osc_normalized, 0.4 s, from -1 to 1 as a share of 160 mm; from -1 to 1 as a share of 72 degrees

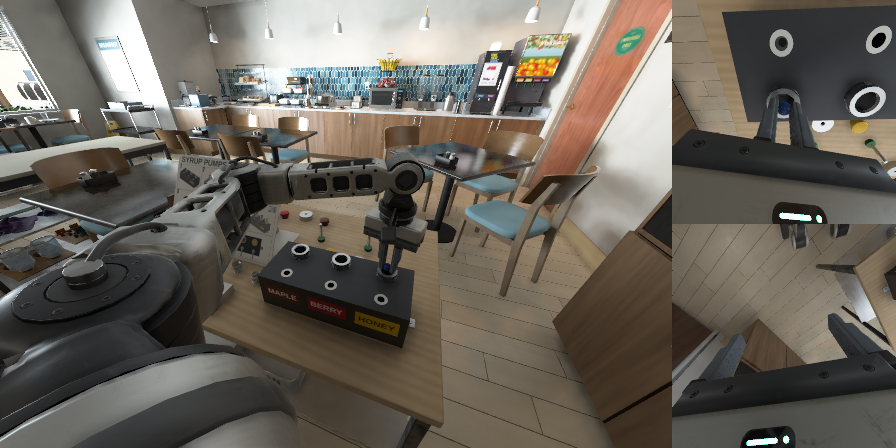R 311 -256 445, 0 0 -100, 0 100 0, 110. L 434 264 134, 0 0 -100, -23 97 0, 16. Base. Head 48 32. Camera 100 66 476, 57 63 -54, 74 -67 0

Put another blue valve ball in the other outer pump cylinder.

[0.000, 0.000, 0.000, 0.000, 0.000, 0.000, -1.00, 0.001, 0.000, -0.012, 0.000, 0.000, 0.000, 0.43, 0.000, 0.000, 0.000, 0.000, 0.000]
